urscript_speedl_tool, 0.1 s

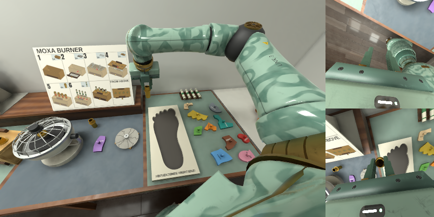R -74 285 435, -4 95 30, 99 0 14, 22. L -462 246 -26, -1 100 -1, 94 2 34, 38. Base. Head -32 45. Camera 506, 0 70 71, 100 0 0

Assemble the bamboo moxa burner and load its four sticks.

speedl(in_tool([-0.065, -0.204, -0.083, -0.01, -0.09, 0.01]), a=5) # right
rq_move(226) # right
speedl(in_tool([0.000, 0.000, 0.000, 0.00, 0.00, 0.00]), a=5) # left
rq_move(168) # left
set_base([0.000, 0.000, 0.00])
set_head([0.00, 0.00])
